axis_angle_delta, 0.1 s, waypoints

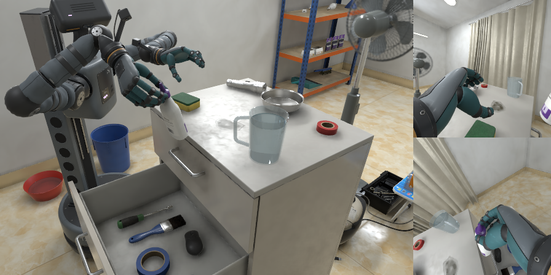R 449 -368 613, 79 21 -58, 12 -98 -18, 22, tips 14 29 124, 20 66 125, 5 67 125, -12 60 122, -28 62 109. L 465 -96 579, 55 -70 -46, -76 -19 -62, 71, tips 15 -4 125, 21 -90 125, 4 -90 125, -12 -91 122, -27 -92 108. Camera 663 -1097 929, -12 85 -52, 99 13 0

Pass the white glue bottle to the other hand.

right position: 0.5 1.5 0.4; rotation: 0.59 0.43 -0.68 1.8; gripper: 0.7; thumb: 0.5 3.4 -1.4; index: -0.1 -2.1 -0.8; middle: 0.0 -1.5 -0.6; ring: 0.0 0.1 0.0
left position: -0.5 -1.4 -0.1; rotation: -0.86 0.35 0.37 4.8; thumb: 0.0 0.1 0.0; index: 0.0 0.0 0.0; middle: 0.0 0.1 0.0; ring: 0.0 0.0 0.0; little: 0.0 0.0 0.0
